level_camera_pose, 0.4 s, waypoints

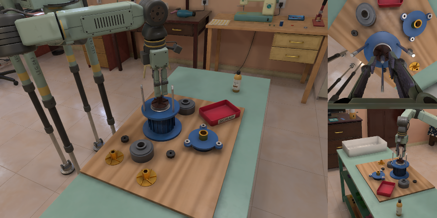R -41 380 655, -1 100 0, 36 0 -93, 32. Base. Camera 572, -4 58 81, 100 6 0
R490595414499600500536500407032 B500500500

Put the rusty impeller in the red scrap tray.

R490603414500600500536500407032
